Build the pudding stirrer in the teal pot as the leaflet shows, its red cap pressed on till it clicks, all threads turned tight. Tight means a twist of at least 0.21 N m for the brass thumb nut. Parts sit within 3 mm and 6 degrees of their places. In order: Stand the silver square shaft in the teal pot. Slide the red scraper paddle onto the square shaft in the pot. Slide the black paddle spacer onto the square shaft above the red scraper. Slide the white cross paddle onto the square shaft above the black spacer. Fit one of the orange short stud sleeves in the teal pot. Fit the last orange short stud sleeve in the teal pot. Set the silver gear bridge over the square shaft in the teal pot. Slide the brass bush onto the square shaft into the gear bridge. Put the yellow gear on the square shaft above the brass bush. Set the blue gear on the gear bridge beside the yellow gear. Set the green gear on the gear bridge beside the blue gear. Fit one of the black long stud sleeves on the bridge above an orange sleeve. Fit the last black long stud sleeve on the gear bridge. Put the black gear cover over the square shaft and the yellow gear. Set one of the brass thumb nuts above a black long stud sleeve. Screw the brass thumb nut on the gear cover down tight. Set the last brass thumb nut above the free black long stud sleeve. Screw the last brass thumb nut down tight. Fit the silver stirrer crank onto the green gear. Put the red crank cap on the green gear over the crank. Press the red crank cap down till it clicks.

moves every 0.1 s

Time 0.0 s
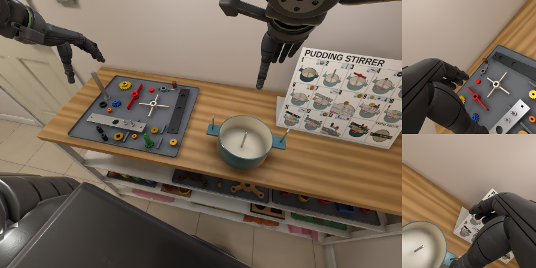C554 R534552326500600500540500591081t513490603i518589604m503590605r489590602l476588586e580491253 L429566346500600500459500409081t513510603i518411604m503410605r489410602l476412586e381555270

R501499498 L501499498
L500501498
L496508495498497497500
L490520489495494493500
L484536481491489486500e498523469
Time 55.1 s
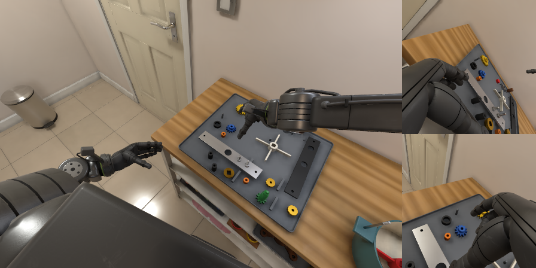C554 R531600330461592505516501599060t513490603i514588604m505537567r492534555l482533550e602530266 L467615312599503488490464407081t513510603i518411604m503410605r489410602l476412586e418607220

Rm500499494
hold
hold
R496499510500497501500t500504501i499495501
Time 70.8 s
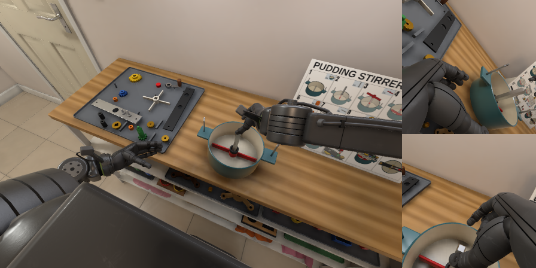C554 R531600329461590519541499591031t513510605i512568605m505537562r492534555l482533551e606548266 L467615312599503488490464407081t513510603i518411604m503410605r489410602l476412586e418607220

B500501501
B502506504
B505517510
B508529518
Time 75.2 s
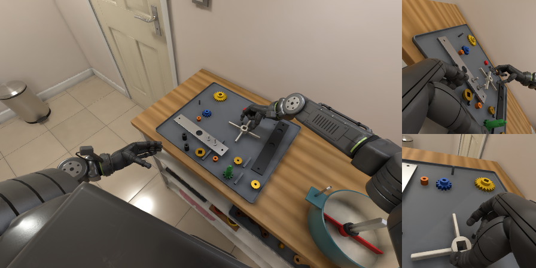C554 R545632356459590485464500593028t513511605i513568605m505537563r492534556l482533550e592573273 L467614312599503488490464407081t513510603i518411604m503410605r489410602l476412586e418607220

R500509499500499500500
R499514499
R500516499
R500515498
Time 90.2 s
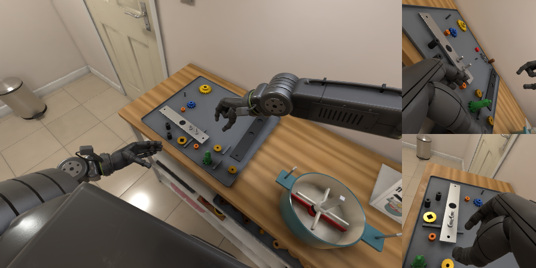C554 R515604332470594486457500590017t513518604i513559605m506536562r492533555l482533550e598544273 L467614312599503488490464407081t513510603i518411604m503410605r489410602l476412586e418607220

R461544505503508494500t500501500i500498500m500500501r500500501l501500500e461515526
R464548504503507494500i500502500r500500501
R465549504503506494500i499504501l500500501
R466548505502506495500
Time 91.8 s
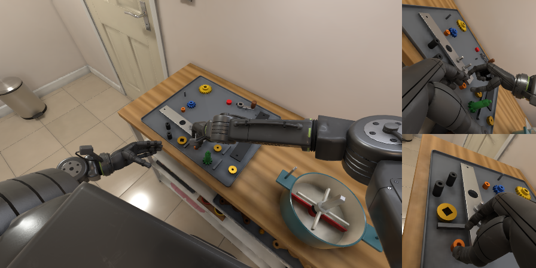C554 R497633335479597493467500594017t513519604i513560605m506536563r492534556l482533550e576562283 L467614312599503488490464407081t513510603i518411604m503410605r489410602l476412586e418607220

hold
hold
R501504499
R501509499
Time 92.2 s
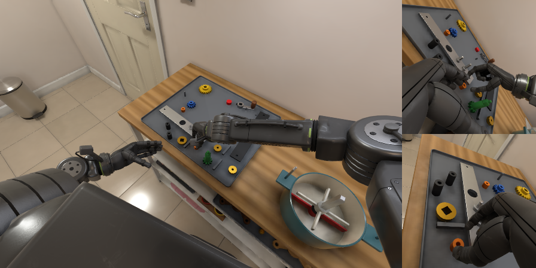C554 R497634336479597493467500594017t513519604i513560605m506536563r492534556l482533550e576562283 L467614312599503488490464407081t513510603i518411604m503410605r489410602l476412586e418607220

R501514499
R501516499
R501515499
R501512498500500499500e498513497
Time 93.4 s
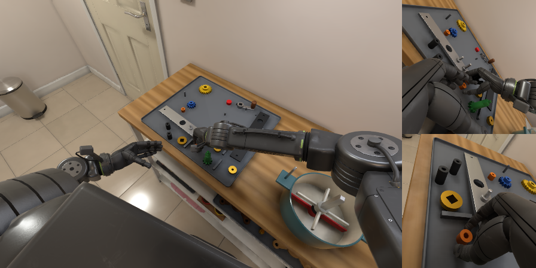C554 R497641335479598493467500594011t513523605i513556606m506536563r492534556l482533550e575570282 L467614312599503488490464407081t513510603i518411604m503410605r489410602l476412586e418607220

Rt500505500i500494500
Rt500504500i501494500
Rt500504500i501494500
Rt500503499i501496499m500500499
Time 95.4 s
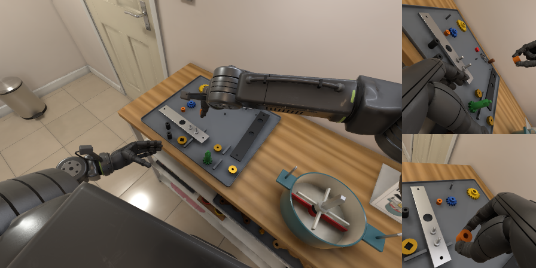C554 R503598341477597502509500600006t513526604i513551605m506538553r492534548l482534543e580545283 L467613312599503488490464407081t513510603i518411604m503410605r489410602l476412586e418607220

R507497503500515500500r500501499l500501499
R503499501
hold
hold
hold
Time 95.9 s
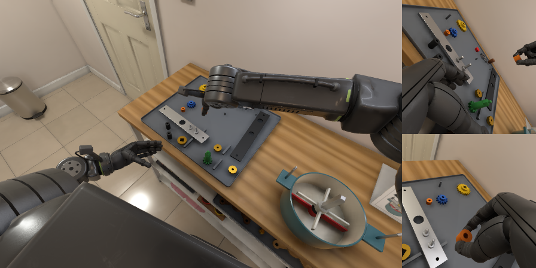C554 R504598341478597504519500598006t513526604i513551605m506538553r492535547l482535542e578545283 L467613312599503488490464407081t513510603i518411604m503410605r489410602l476412586e418607220

B499497497
B494487488
B487474475
B481461462
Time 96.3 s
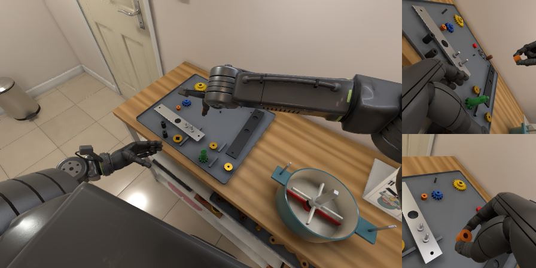C554 R505598340478598503519501598006t513526604i513551605m506538553r492535547l482535542e581545281 L468614311599503488490464407081t513510603i518411604m503410605r489410602l476412586e420607217

B477452453
B474447448
B473447447
B474450450
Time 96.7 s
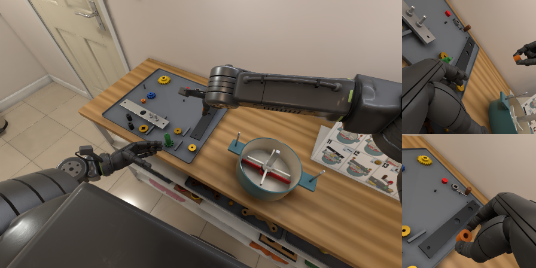C554 R504598341477597504519500598006t513526604i513551605m506538553r492535547l482535542e577545283 L466613311599504488490464407081t513510603i518411604m503410605r489410602l476412586e417607219

B478457457
B484467468
B491481481
hold
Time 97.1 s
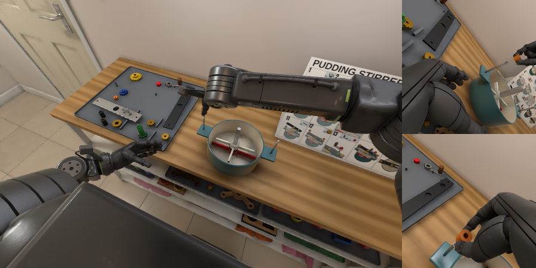C554 R504598342477597504519500598006t513526604i513551605m506538553r492535547l482535542e576545285 L466613312599504488490464407081t513510603i518411604m503410605r489410602l476412586e416607222

hold
hold
hold
hold
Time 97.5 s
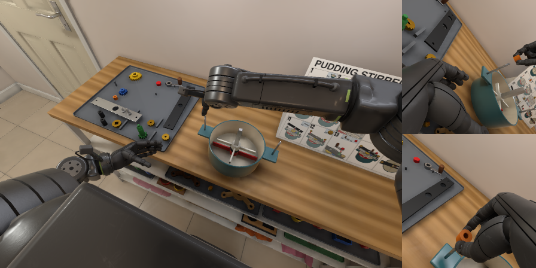C554 R505598341478597504519500598006t513526604i513551605m506538553r492535547l482535542e579545283 L467614311599503488490464407081t513510603i518411604m503410605r489410602l476412586e419607219

hold
hold
hold
R498506501
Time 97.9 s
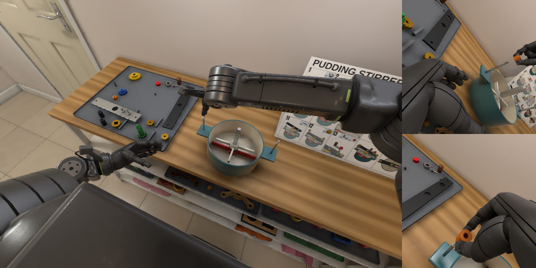C554 R504598342478597504519500598006t513526604i513551605m506538553r492535547l482535542e578545284 L467613312599503488490464407081t513510603i518411604m503410605r489410602l476412586e418607220

R499511501
R500511500500500501500
hold
hold
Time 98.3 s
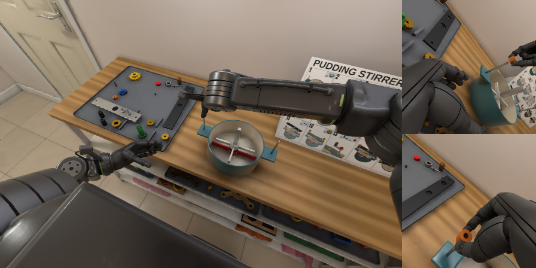C554 R504601342477597504518501598006t513526604i513551605m506538553r492535547l482535542e578547284 L467613312599503488490464407081t513510603i518411604m503410605r489410602l476412586e418607220

hold
R500499499
Rt502511497r499501500
R501500499
R501501498
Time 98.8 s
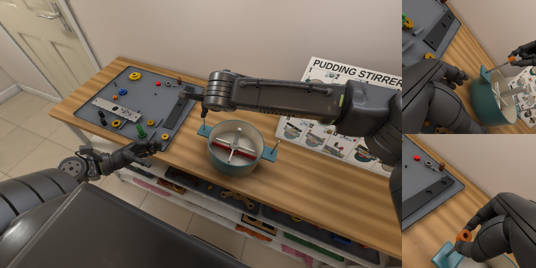C554 R504601342477597504519501598006t514526604i513551605m506538553r491536547l482535542e578547284 L467613312599503488490464407081t513510603i518411604m503410605r489410602l476412586e418607220

R501503498
R501503498
R501504499
R501505499
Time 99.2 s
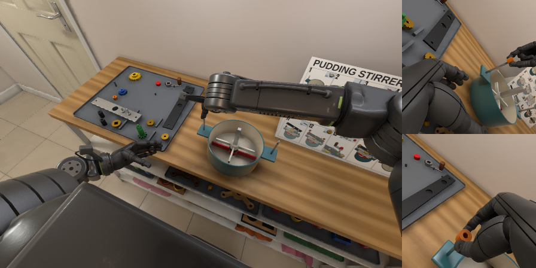C554 R504603342477597504519501598006t514526604i513551605m506538553r491536547l482535542e578548284 L467613312599503488490464407081t513510603i518411604m503410605r489410602l476412586e418607220

hold
hold
hold
hold
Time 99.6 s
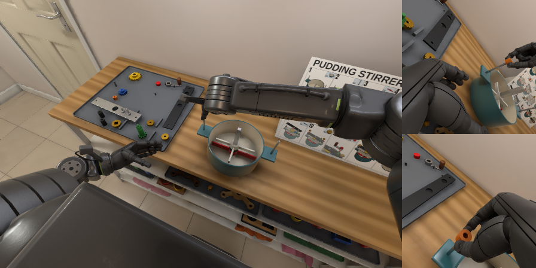C554 R504604342477597504519501598006t514526604i513551605m506538553r491536547l482535542e578549284 L467613312599503488490464407081t513510603i518411604m503410605r489410602l476412586e418607220

R500505498499500501500
R501512497499500502500
R501522498
R501530498e498517500
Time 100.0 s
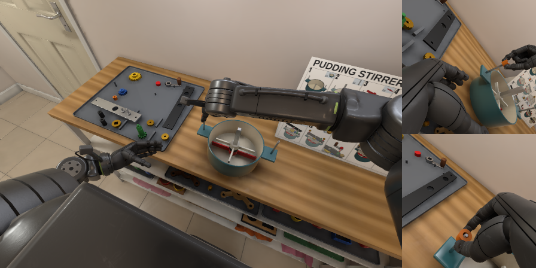C554 R504607342476597503519502598005t514526604i513551605m506538553r491536547l482535542e578551284 L467613312599503488490464407081t513510603i518411604m503410605r489410602l476412586e418607220

R500535498e496520500
R500535498e495520500
R500526498t499510497e496515500
R500514498
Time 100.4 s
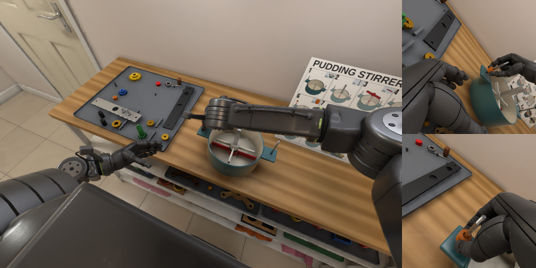C554 R504619342475597503519502598005t514527604i513551605m506538553r491536547l482535542e577558284 L467614312599503488490464407081t513510603i518411604m503410605r489410602l476412586e418607219

hold
hold
hold
Rt501508498i501492498
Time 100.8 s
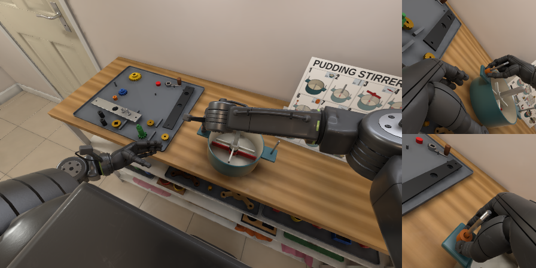C554 R504620342475597503519502598005t513527604i513551605m506538553r491536547l482535542e576558284 L467614312599503488490464407081t513510603i518411604m503410605r489410602l476412586e418607219

Rt500503499i500497499
Rt500499500i500501500
R501500499t500498500
Rt500498500i500501500
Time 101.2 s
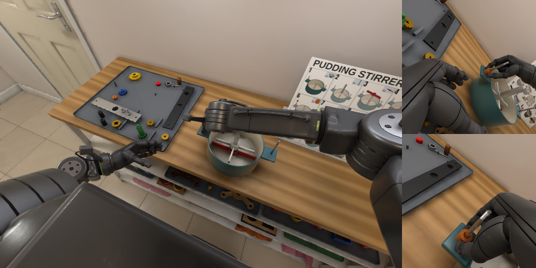C554 R504621342475597503519502598008t513525604i513553606m506538553r491536547l482535542e577559284 L467614312599503488490464407081t513510603i518411604m503410605r489410602l476412586e418607220

Rt500497500i500502500
Rt500495500i500507500m500500501r500499501l500500501
Ri500508499m500499504l501498502
Rt500497500i500507499m500500505r500499505l500499503
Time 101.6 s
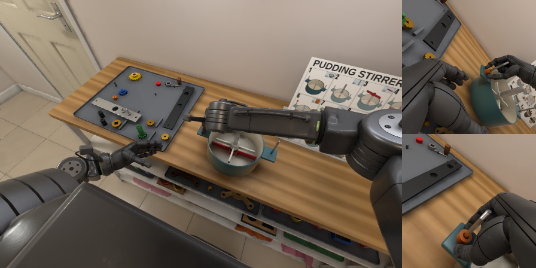C554 R504621342475597503519502598015t513521604i513558605m506537555r491535548l482534543e577559284 L467614312599503488490464407081t513510603i518411604m503410605r489410602l476412586e418607220

Rm500500505r500499504l500499505
R500497499i500500501m499500505l500499504
R500487498i500498501r500499503l501499503
R500475498m500500503l501499502
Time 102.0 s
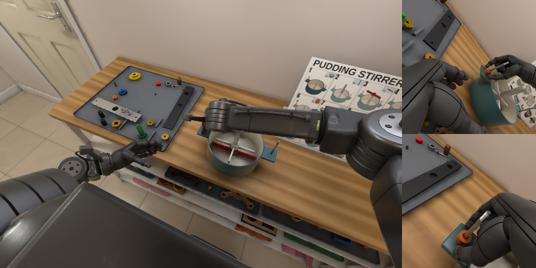C554 R504620342475597503519502598017t513520604i513561606m505537561r491534552l482533548e577558284 L467614312599503488490464407081t513510603i518411604m503410605r489410602l476412586e418607220

R501463498
R500455499m500500501r500500502l500500501e503473501
R501454499e502470500
R500457499e503475499
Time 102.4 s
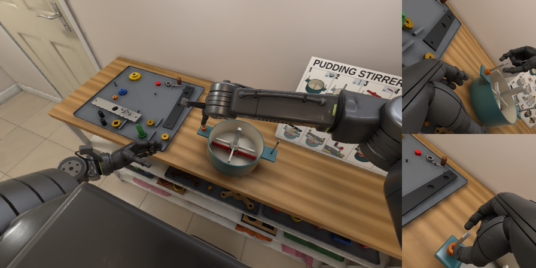C554 R504605342475597503519502598016t513519604i513560606m505537562r491533555l482532550e578549284 L467613312599503488490464407081t513510603i518411604m503410605r489410602l476412586e418607220

R500471498e502485499
Re501491499
R501496499
hold
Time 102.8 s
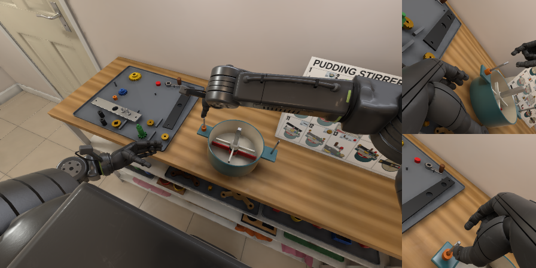C554 R504598342475597503519502598016t513519604i513560606m505537562r491533555l482532550e578545283 L467613312599503488490464407081t513510603i518411604m503410605r489410602l476412586e418607220

hold
hold
B501505502
B504513506
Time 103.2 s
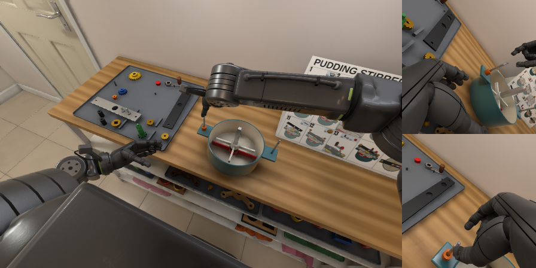C554 R504598342475597503519502598016t513519604i513560606m505537562r491533555l482532550e578545284 L467612312599503488490464407081t513510603i518411604m503410605r489410602l476412586e417607220

B506523512
B509533516
B511542520
B513549524
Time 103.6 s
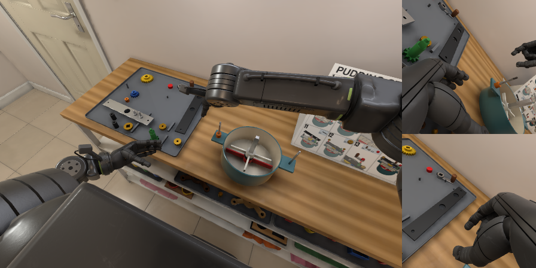C554 R504598342475597503519502598016t513519604i513560606m505537562r491533555l482532550e578545284 L466612312599503488490464407081t513510603i518411604m503410605r489410602l476412586e417607220

B513554527
B514558529
B515561530
B516563531
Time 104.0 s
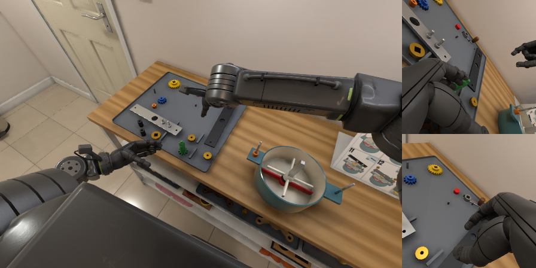C554 R504598342475597503519502598016t513519604i513560606m505537562r491533555l482532550e575545287 L467613312599503488490464407081t513510603i518411604m503410605r489410602l476412586e414607221

R500499499 B516563531
B515562530
L501499498 B514558529
B513553526
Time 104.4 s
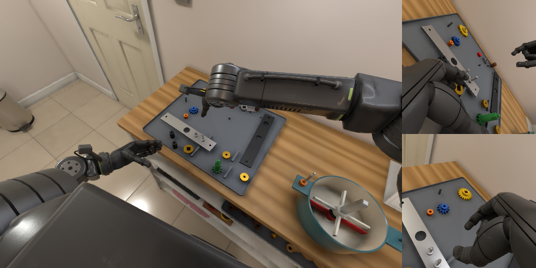C554 R504598341476597503519502598016t513519604i513560606m505537562r491533555l482532550e579544283 L467613311599503488490464407081t513510603i518411604m503410605r489410602l476412586e418607219

B512546523
B510539519
B508530515
B506521510
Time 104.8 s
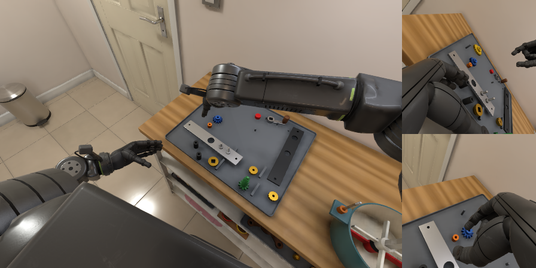C554 R505598341476597503519502598016t513519604i513560606m505537562r491533555l482532550e580544282 L467613311599503488490464407081t513510603i518411604m503410605r489410602l476412586e418606219

B503511506
hold
hold
hold
